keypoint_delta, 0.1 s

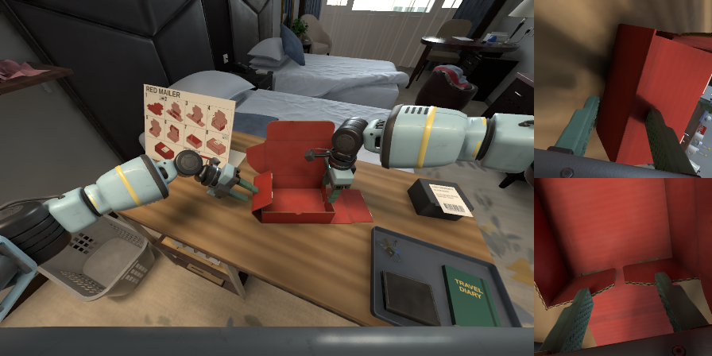R 202 450 368, 1 100 1, -1 -1 100, 64. L -58 464 362, 77 64 0, 64 -77 1, 48. Base. Head 0 47. Camera 529, 0 73 68, 100 0 0

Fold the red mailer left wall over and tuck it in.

R502513501500498492500501501 L531487501490518500489506500 B500500500
